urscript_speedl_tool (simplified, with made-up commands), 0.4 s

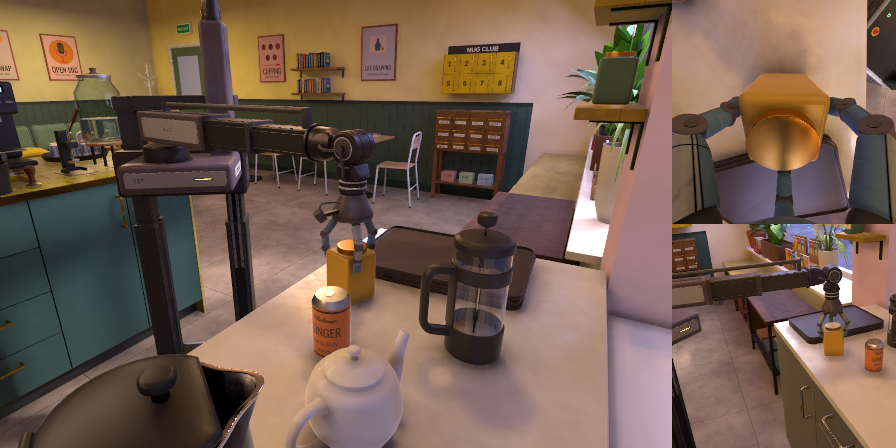R 34 366 834, 0 100 0, -16 0 99, 86, tips 0 -54 147, 47 28 147, -37 22 146. Camera 464, 0 33 95, 100 1 0

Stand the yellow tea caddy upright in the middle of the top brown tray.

speedl(in_tool([0.002, 0.000, -0.074, 0.00, 0.00, 0.00]), a=5)
rq_move(128)
set_thumb([0.000, 0.000, 0.000])
set_index([0.000, 0.000, 0.000])
set_middle([0.000, 0.000, 0.000])
